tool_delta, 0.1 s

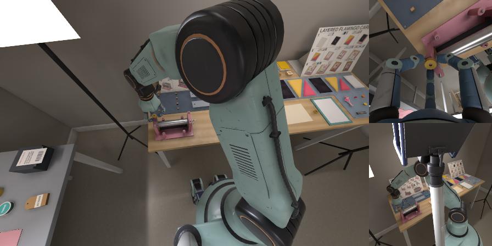R -155 561 347, 0 100 -1, 59 0 -80, 31, tips 0 -24 146, 20 12 146, -21 12 147. Base. Camera 694, 0 88 48, 100 0 0

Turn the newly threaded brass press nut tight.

R500500500500500501498t500503501i498499501m503499500
